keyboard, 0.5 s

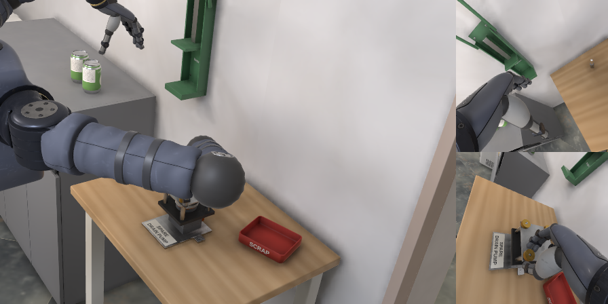R -10 824 1181, 0 100 0, -16 0 99, 28, tips 14 25 124, 24 68 125, 6 68 125, -10 40 66, -21 39 60. L -222 555 1469, 0 100 0, -76 0 -65, 96, tips 15 12 123, 21 -106 124, 4 -106 125, -13 -107 122, -28 -104 102. Camera 958, 6 50 86, 99 -12 0

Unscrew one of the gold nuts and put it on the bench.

R> a1 e36
